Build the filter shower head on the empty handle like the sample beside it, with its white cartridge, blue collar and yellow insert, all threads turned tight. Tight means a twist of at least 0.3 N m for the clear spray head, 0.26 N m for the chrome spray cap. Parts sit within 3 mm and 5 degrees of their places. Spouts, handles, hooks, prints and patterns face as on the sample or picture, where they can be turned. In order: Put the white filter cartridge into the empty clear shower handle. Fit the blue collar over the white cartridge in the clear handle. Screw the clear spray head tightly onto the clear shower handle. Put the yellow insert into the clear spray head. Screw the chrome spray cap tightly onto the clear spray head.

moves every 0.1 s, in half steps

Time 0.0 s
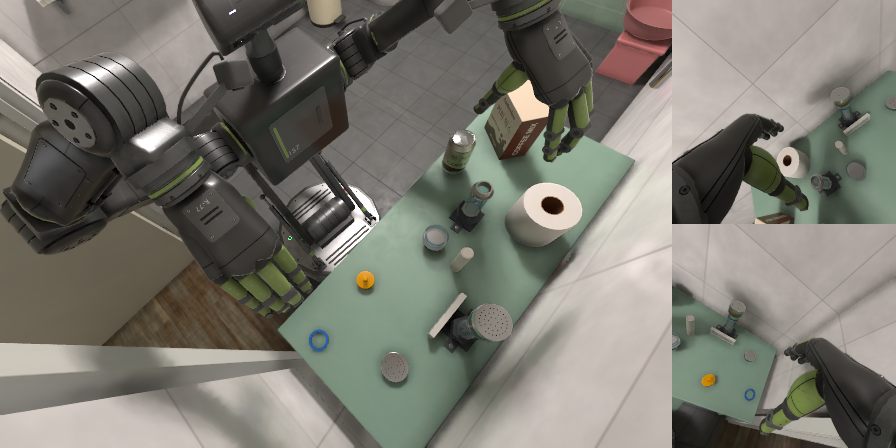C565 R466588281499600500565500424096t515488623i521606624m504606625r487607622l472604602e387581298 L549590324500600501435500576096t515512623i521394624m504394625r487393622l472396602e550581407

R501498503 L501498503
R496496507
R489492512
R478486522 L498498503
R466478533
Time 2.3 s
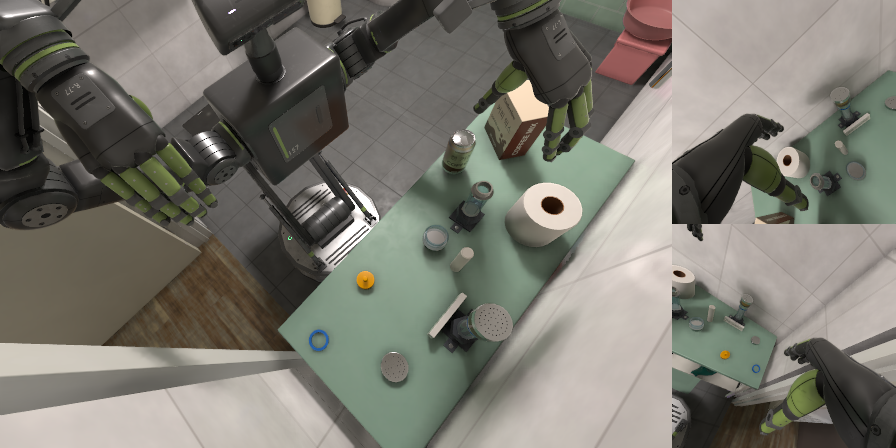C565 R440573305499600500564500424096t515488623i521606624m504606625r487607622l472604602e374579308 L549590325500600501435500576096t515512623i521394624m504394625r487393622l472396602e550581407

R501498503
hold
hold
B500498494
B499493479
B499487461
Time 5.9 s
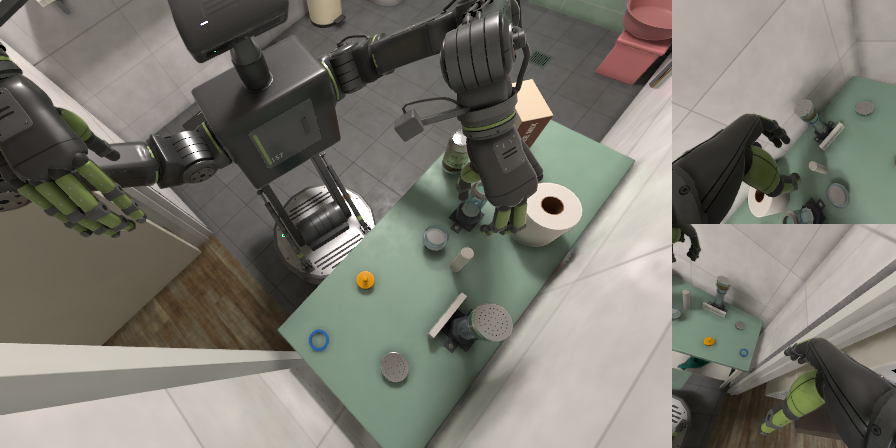C565 R419573303499600500552500414096t515488623i521606624m504606625r487607622l472604602e354579316 L538612302500600501452499588045t515484624i524424625m506422625r491460566l479461560e554593390

L528596495497506501500t500498500i500501500m500504500
L525596495498506499500t500497499i500504499m500503499
L519594496500504500500t501485498i499508499m500508498r500500498l500500498
L513588499500504500500t500495500i500502500m500503500r499500500l500500499e518538512
L507572500500504500500t500503501i500497501m501499501l500500501e514528512
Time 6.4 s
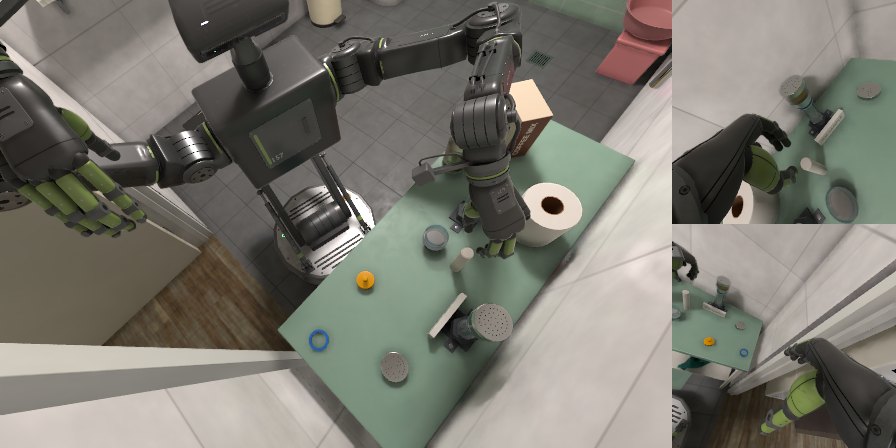C565 R419573303499600500552500414096t515488623i521606624m504606625r487607622l472604602e354579316 L544638301500600500457500590029t516473623i523431625m506429624r490460565l479461558e561606394

L504556501500504500500r500500501l500500501e510524507
L500540500r500500501e507518504
L499526502m500499500
L501514503
L501510503500502500500
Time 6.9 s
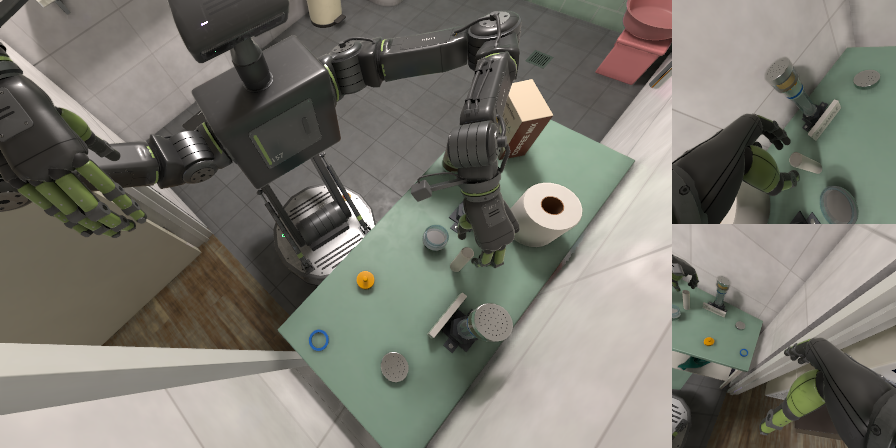C565 R419573303499600500552500414096t515488623i521606624m504606625r487607622l472604602e354579316 L545649301500600500458500591041t515481625i524426626m507425625r490460566l478461560e563610395

hold
hold
hold
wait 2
L499496502
hold
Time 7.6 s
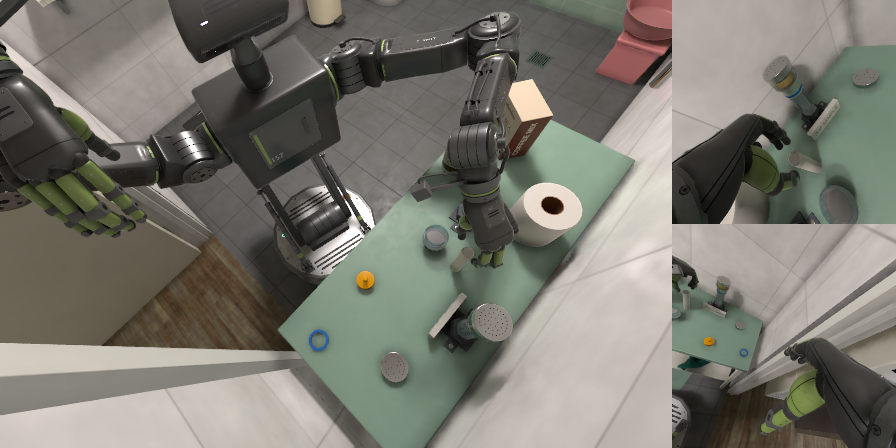C565 R419573303499600500552500414096t515488623i521606624m504606625r487607622l472604602e354579316 L545649301500600500459500591041t515481625i524426626m507425625r490460566l478461560e563611395

hold
hold
L498508503
L495518504
L498522503
L499522502
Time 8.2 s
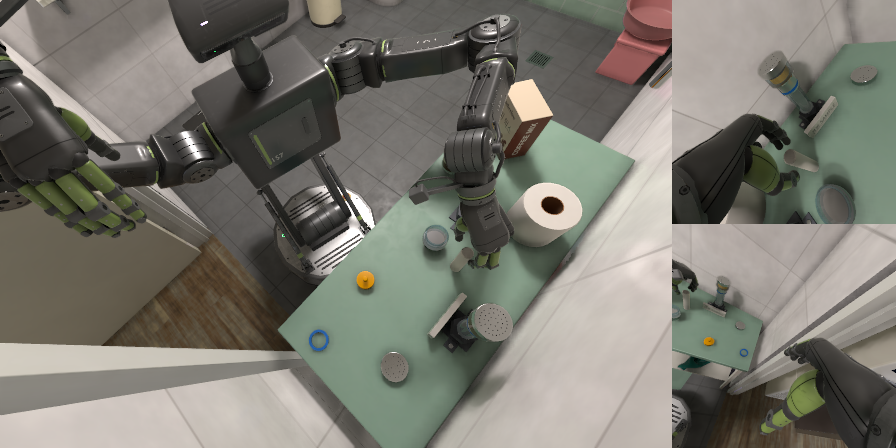C565 R419573303499600500552500414096t515488623i521606624m504606625r487607622l472604602e354579316 L544653301500600500459500591041t515481625i524426626m507425625r490460566l478461560e564612395

L499516502
L499510502
hold
hold
hold
Lt500494500i500506500m500505500
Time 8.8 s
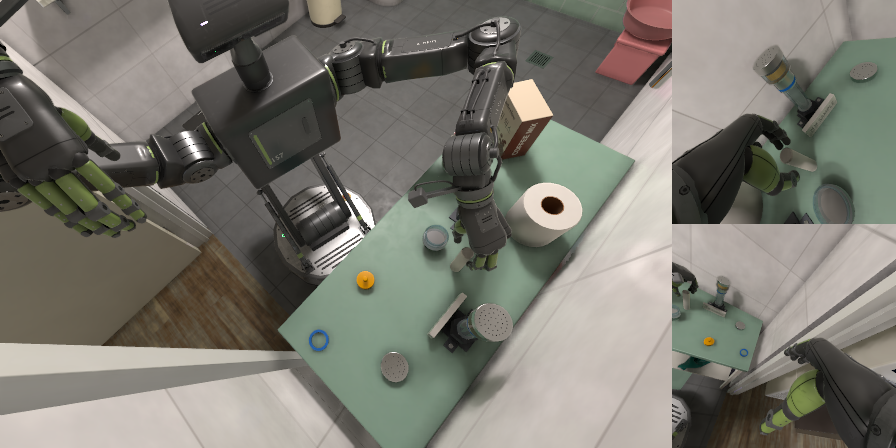C565 R419573303499600500552500414096t515488623i521606624m504606625r487607622l472604602e354579316 L544655301500600500459500591041t515481625i524426626m507425625r490460566l478461560e564613395

hold
Lt500494500i500506500m500505500
Lt500495500i500506500m500505500
L501500503t500495500i500506500m500505500
Lt500495500i500506500m500505500
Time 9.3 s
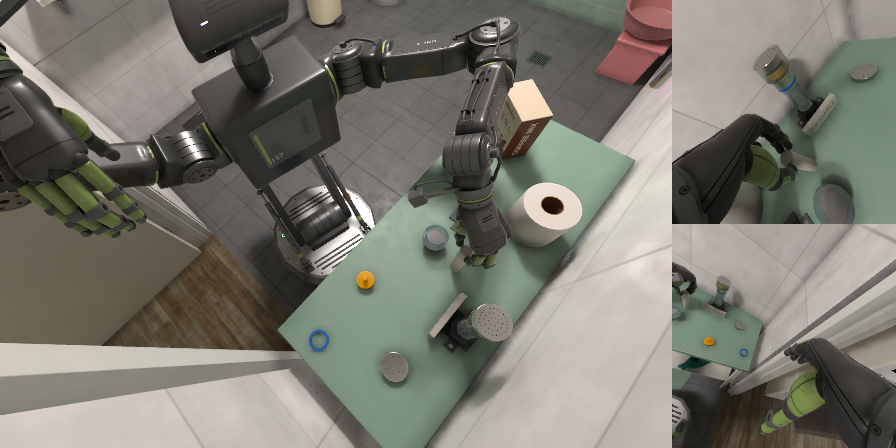C565 R419573303499600500552500414096t515488623i521606624m504606625r487607622l472604602e354579316 L544655301500600500459500591023t515472625i524436626m506434625r490460566l478461560e564613395

Lt500495500i500506500m500505500
Lt499500500i500501500m500505500
Lt500496499i500503499m500501499
Lt500491497i499504498m500502498r500500498l501500499
Lt501487496i499506498m500503498r500500497l501500497
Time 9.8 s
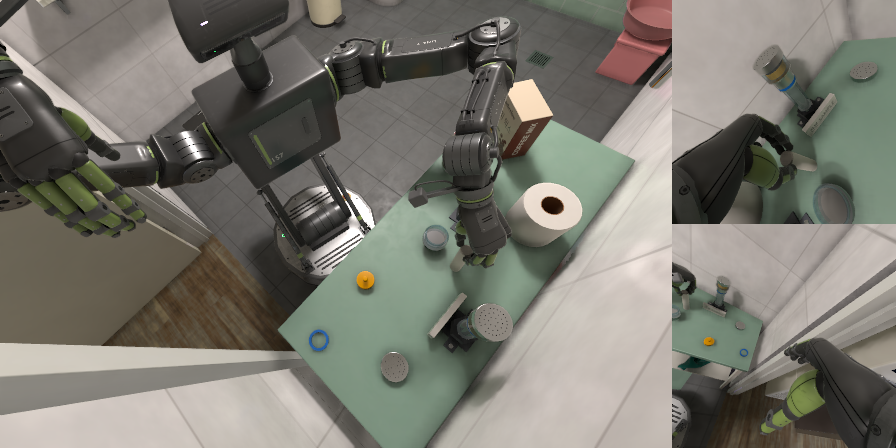C565 R419573303499600500552500414096t515488623i521606624m504606625r487607622l472604602e354579316 L544655301500600500459500591020t515471624i524438626m507436625r490460565l479461559e564614395

Lt501490498i499505499
L499492502r500500497l501500497
L499486502t501492498i499506498r500500497l501500497
L499472502t501491498
L501458503r500500497l500500498
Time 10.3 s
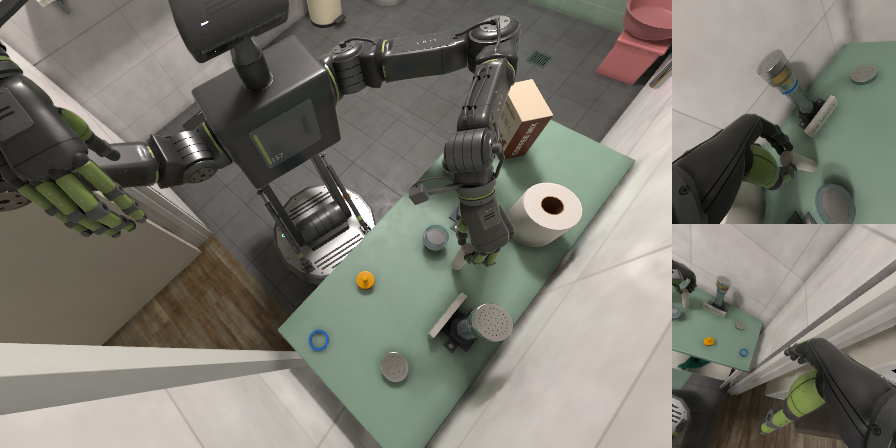C565 R419573303499600500552500414096t515488623i521606624m504606625r487607622l472604602e354579316 L544652301500600500459499591019t515471625i524438626m507436625r490460561l479461555e564613395

L503440509r500499497l500500498
L506422521t502490497l500499498e494468516
L511412534r500499498l500499498e495464526
L516408544r500499498e498470532
L520412552m499505498l500499499e499476538
